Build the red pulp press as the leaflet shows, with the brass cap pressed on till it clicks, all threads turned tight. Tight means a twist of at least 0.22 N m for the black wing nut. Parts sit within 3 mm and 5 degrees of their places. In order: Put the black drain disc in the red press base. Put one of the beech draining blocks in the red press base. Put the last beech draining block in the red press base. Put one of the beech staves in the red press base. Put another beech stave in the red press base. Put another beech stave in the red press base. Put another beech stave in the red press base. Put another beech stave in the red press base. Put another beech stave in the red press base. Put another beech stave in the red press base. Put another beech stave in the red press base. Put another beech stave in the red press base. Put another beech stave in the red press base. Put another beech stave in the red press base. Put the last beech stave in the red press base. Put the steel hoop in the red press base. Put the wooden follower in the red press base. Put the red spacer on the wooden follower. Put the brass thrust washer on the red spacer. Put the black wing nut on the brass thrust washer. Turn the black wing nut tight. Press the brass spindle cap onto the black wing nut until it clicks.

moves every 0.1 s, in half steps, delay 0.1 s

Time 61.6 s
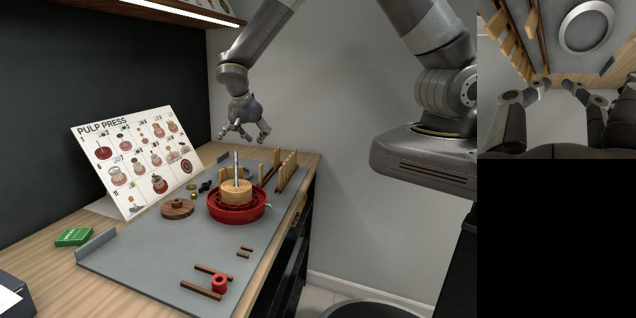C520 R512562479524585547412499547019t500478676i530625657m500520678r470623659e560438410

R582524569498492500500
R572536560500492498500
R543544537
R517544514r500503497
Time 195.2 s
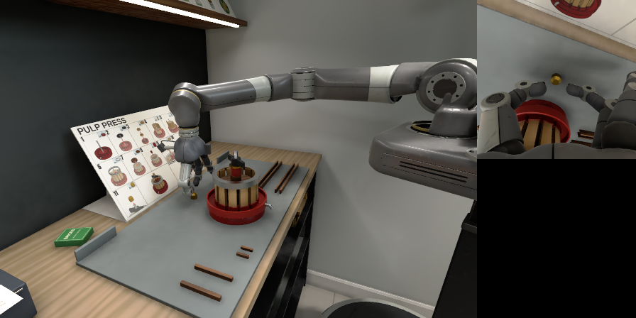C520 R460593441500600500517500599034t500470658i530625657m500527660r470622659e552516476

R500500500
R500504500
R500512500
R500520500
R500526500
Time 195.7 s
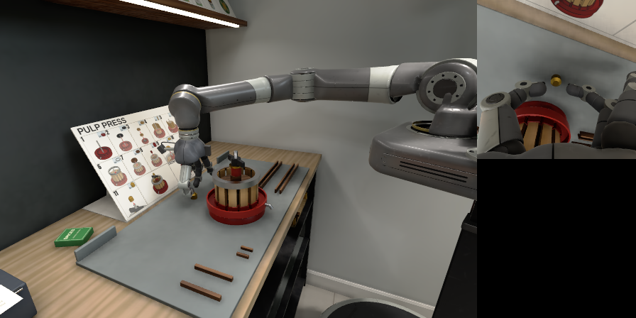C520 R460595441500600500517500599034t500470658i530625657m500527660r470622659e552517476

R502526500t500505500m500496500r500502498
R502522500
R500514500m500495500
R500506500t500503500m500496500r500503497
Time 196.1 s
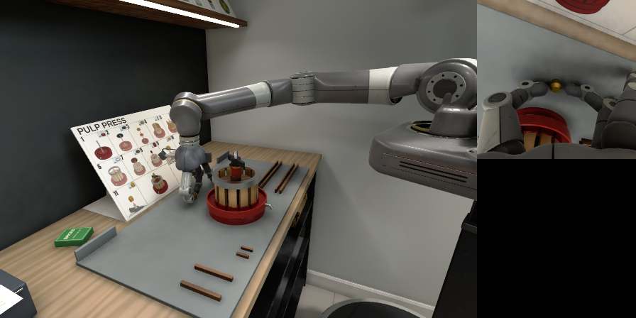C520 R460601441500600500517500599026t500474658i530625657m500524660r470621660e552520475

Rt500502500m500496500
Rt500503500m500496500
Rt500503500m500496500
Rt500504500m500496500
